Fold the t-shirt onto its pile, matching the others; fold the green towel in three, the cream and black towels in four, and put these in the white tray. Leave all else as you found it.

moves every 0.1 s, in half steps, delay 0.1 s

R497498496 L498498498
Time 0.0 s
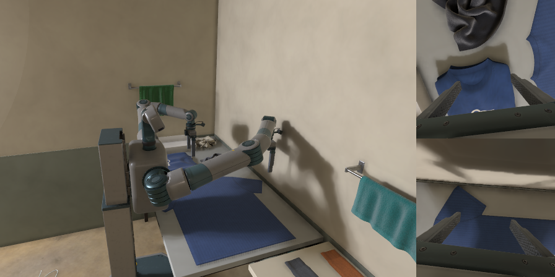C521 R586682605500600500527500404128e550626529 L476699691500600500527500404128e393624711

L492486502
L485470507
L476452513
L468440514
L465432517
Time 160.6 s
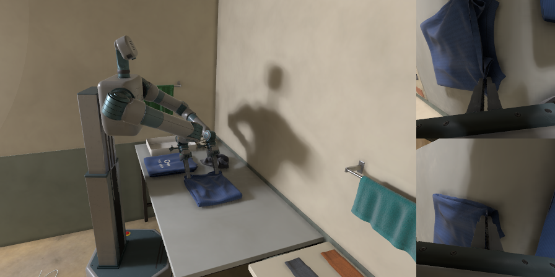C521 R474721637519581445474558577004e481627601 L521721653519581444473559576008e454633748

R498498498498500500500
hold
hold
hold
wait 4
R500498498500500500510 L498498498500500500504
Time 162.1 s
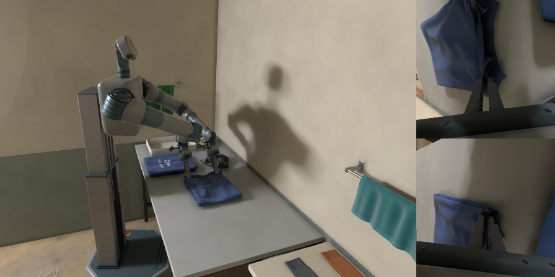C521 R474721637519581444473559576011e481627602 L521721654519581444473559576012e454633748

hold
hold
hold
hold
R500498498
hold
hold
hold
hold
L498498498
hold
hold
R498498498
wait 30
R498498498502500500509 L498498498500500500509
L498496498
R498494500 L498494500500500500503
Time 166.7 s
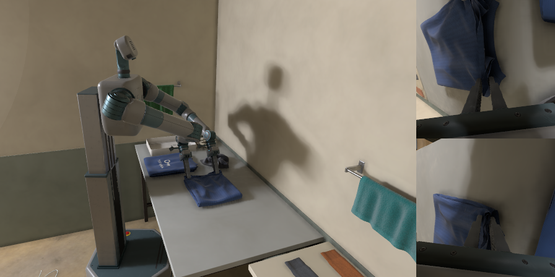C521 R474721637519581445473559577020e481627601 L521721654519581444473559576021e454633748

R496490503 L496490503
R495482507500500500504 L495482507
R492474512 L492474512
R491464516500500500503 L493464516502500500505
R492458514502500500500 L493458516504500499500
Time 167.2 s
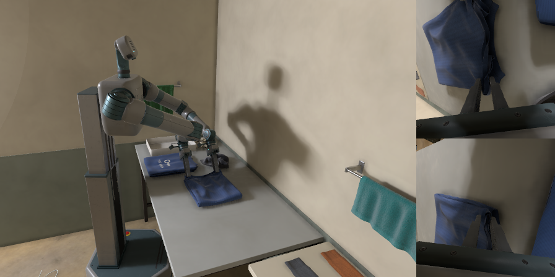C521 R474718639519581445473558577027e481626602 L520718655519581444473559576027e453632750

R496454509509500502505 L494452509509500502505
R499450496517500505500 L497448496518500507500
R503448483526500509505 L503444483526500509505
R510446466533500512500 L510444468535500512500
R514446455537500513505 L514446457539500511505e593462433
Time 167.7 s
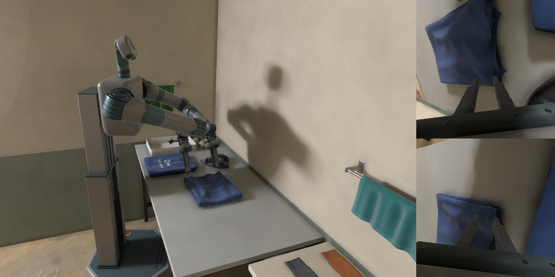C521 R474709639517587453472550582037e486621597 L520708656516586452472550582037e456626751

R516454446535500514500 L516454446539500511500e598468418
R519464439532500510503 L519462439534500510503
R521474431526500509500 L521472431528500509500
R526478422522500508503 L524478422522500508503
R528482413518500507500 L526482412520500506500
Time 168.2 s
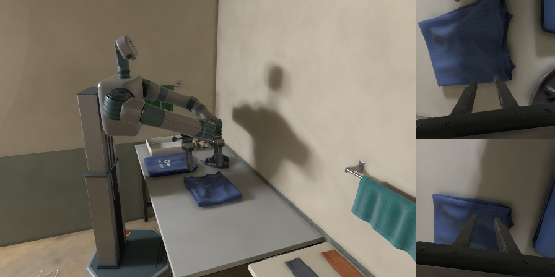C521 R478701628510596474468527591048e497614570 L524701644509596474469528591048e474621736

R531484407518500507504 L528484403519500504504
R532486402518500507500 L529486399519500504500
R534490400518502507503 L531488396517500505503
R534494402517500505500e480476353 L529492399517500505500
R533496404515500505500 L528494403517500505500
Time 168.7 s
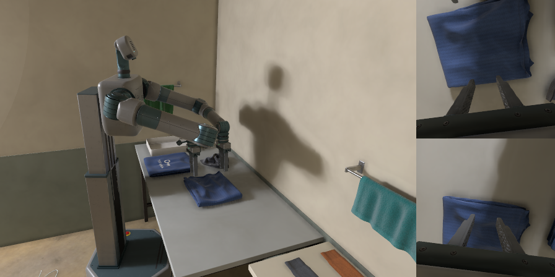C521 R485699609505599487468514594055e498610541 L530699625505599486468515594055e488620712

R532498410513500506500 L527496407515500503500
R529500415513500504500 L524500414513500504500
R527504419511500504500 L523502418511500502500
R525506426511500502503 L522504424511500502503
R524508432509500502500 L519506431509500502500
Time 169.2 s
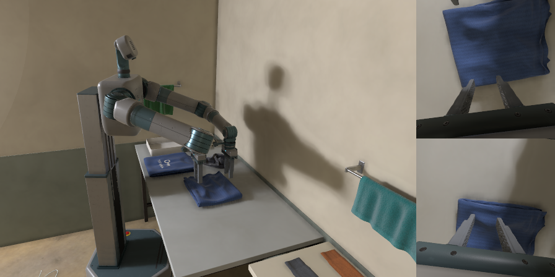C521 R491699592502600496467504594055e492606515 L536699607501600496468504595055e495618686

R521510437507500503500e466490429 L519508437508500500500
R520510443507500503500e468492441 L516510444506500501500
R517510452507500503500e472490448 L515508450506500501500
R514508459 L513508459506500501500
R512506465504500501500 L510506466
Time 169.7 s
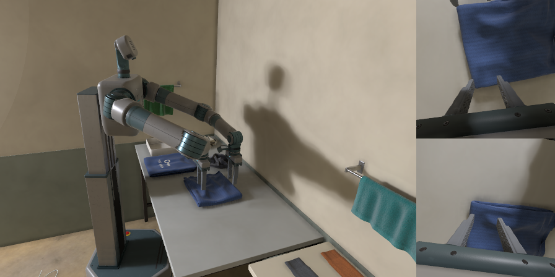C521 R496701580499600502467498594058e485605501 L540701595499600502468498595058e495617666

R511506471 L507506472504500499500
R508506476504500499500 L506506477
R506504480 L504504481502500500500
R505504483502500500500 L503502483502500500500
R504502487502500502500 L501502485
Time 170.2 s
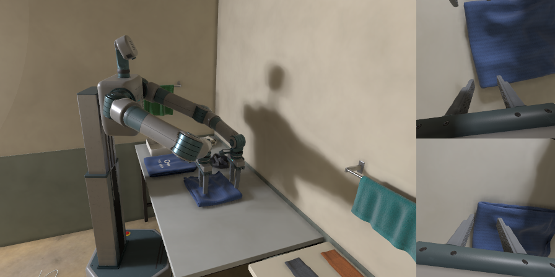C521 R498703574499600504467496594058e481604495 L542703589499600504468496595058e493617655

R502502489 L500502490502500500500
L501500496
hold
hold
hold
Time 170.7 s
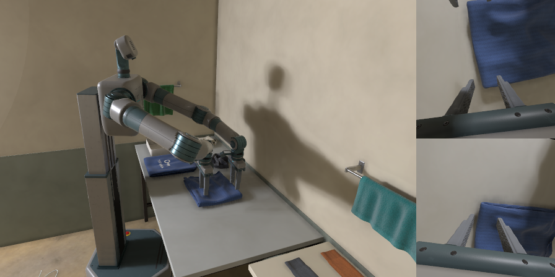C521 R499703572498600505467494594058e479604493 L543703587499600505468495594058e492617650

hold
hold
R498498502
R499498504 L497498505
R497498507 L497496507
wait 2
L496498503
hold
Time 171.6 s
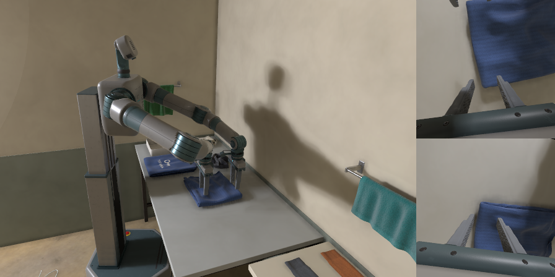C521 R499703572498600505467494594058e480604493 L543703588499600505468495594058e493617651

R498498500
hold
R498500500 L498500502
R500504502502500498500 L498504502
R500510502 L498510502502500498500
R500516502503502495497 L498516502503500495497
R500524502505502493500 L500524502505500493500
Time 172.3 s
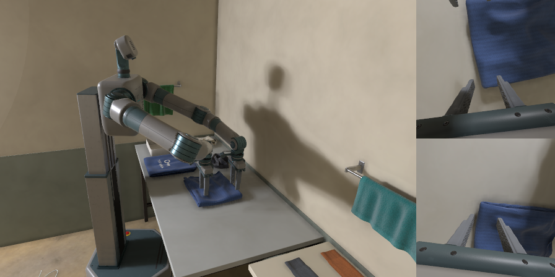C521 R499704572499600506467494594058e479605493 L543704588499600506468494594058e492617650

R502534502506500491497 L501532504507498493500
R502542502506500489500 L501542504506498491500
R502548502506500489500 L501548504508500490497
R500550502506500491500e487530498 L501552504506500491500
R500550502 L501550504
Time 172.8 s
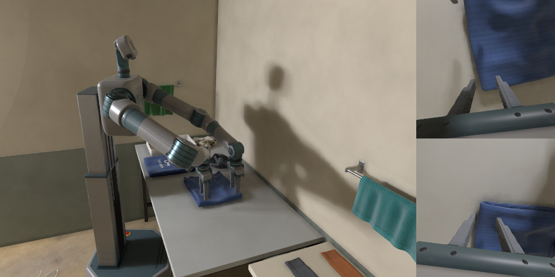C521 R500712572505599510467492594053e476610491 L543712588504599510467492594052e490621646

R500548502 L496548503
R498544502 L496542503
R498536502 L496534503
R498526502500500498500 L496526503
R498518502 L496518503
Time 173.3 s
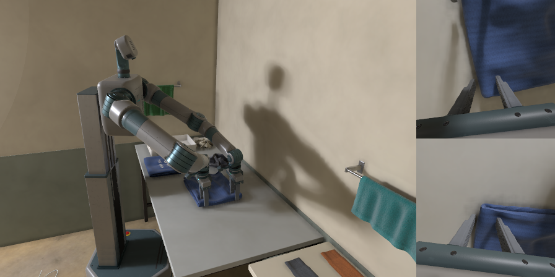C521 R500722572507599512467491594053e475615492 L543722588506599512466491594052e486625641

R498512500 L496510503
L496506503
hold
R498500502
hold
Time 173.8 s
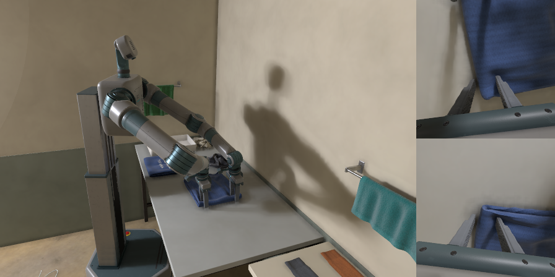C521 R500724572507599512467491594053e475617493 L544724588506599512466491594052e485627639

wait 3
L496496503
L496498503
R498502502 L496500503
R498504502 L496502503
R498506502 L496504503
R498506502 L497506505
R498506502 L497506505
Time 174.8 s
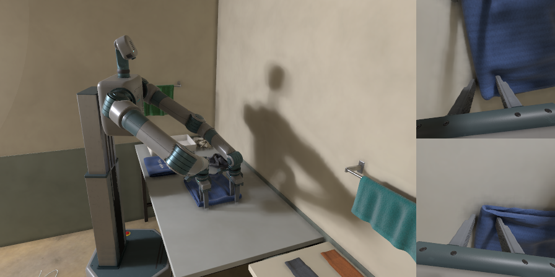C521 R500725573507599512467491594053e475617493 L544725588506599512466491594052e484627638

R498506502
R498506502
hold
L497502505
R498504500
L497504505
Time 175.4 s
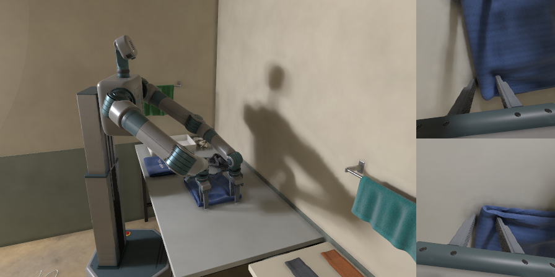C521 R500725573507599512467491594053e475618493 L544725588506599512466491594052e483627637

hold
R498504500
R498504502498500500493 L497502505500500500494
L497502507
R499504504498500500489 L497502507500500498493
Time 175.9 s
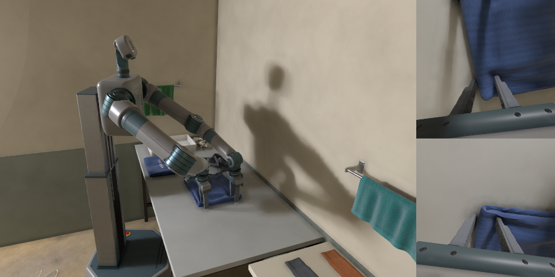C521 R500726573507599512467491594047e475618493 L543726588506599512466491594046e483627636

R498504502 L497502507
R498504502498500498490 L497502507498500498490
R497504505498500498490 L496502509498500500490
R497506505498500498494 L496504509498500500496
R497506505 L496504509
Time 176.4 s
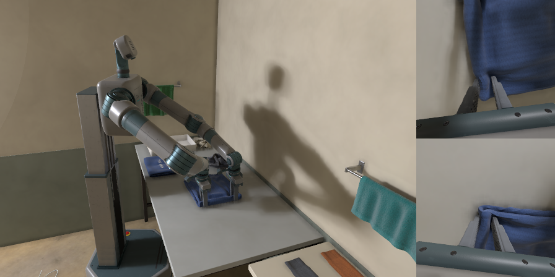C521 R500725574507599512467491594028e475618494 L543725589506599512467491594028e484627638

R497504505500500500492 L496502509500500498490
R495504507 L496502509500500498490
R495506505498500500492 L496504511500500500494
R495506507 L496504511
R495506505498500500493 L496504511500498500492
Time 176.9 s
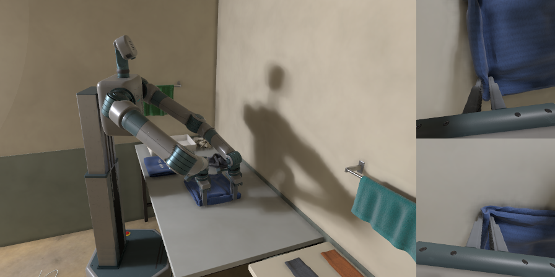C521 R499725575507599512467491594015e475619494 L543725590507599512467491594017e485628641

R495504507 L496504511500498500492
R495504507500500500495 L496504513500500500494
R495504507500500500495 L496504513500500500494
R495506507 L496504513500500500495
hold
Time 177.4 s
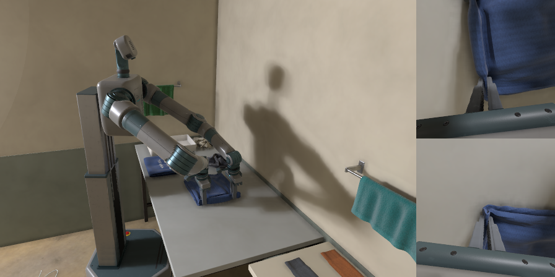C521 R499725576507599512467491594009e476619495 L542725591506599512467491594008e485628643

L498504509
R494504503
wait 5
R494502503 L498500511
R495500505498502502500 L496498513498500500500
R493496507497502505500 L497496515
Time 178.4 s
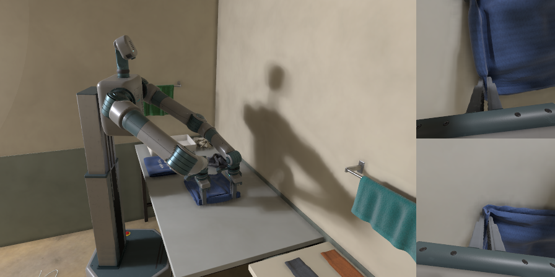C521 R499725576507599512467491594009e476619495 L542725591506599512467491594008e486628645

R494494509 L495494515496500503500
R494490511497500505500 L494492513
R494490511497500505500 L495490515497498505500
R492488512495500505500 L494488513
R492486512495500505500 L495486515497500505500
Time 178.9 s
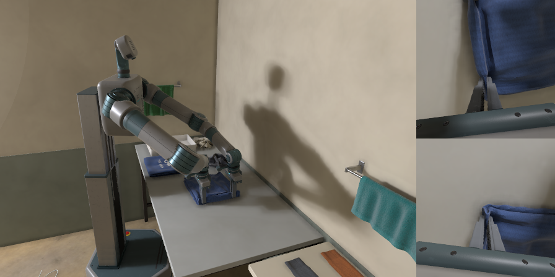C521 R498724577505599510467492594009e477619497 L542724593505599510467492594008e487628649

R494484513495500505500 L495484515497500505500
R494482513495500507500 L495482515495500505500
R492482514495500507500 L493482516495500505500
R493480516495500507500 L493480516495500505500
R491478516 L491478518497500505500
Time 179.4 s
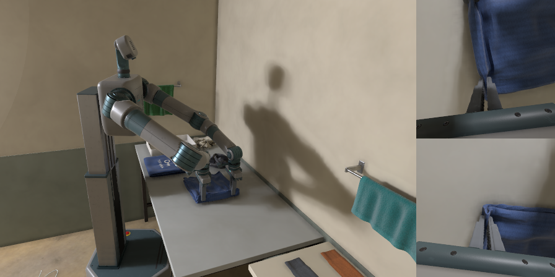C521 R497721580500600506468494594009e481617501 L541721596501600507467494594008e489627655

R491476518497500505500 L491476518497500505500
R492474520496500503500 L492474522
R492472522 L492472522498500500500
R492470524 L490470524
R490468524 L491468526
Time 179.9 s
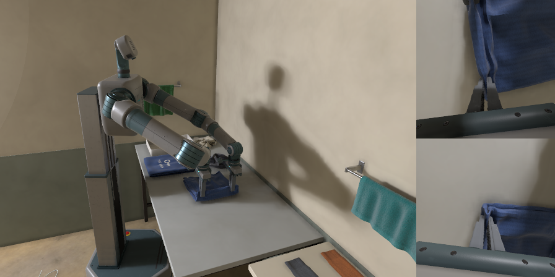C521 R496717583498600504468495595009e483616504 L540717599499600505467495594008e491626661

R491466526 L489464527498500500500
R489464527498500498500e518484521 L489462529498500500500
R488460531e521480524 L488458531
R488456533 L488456531498500500500
R486454535498500500500 L486454533498500500500
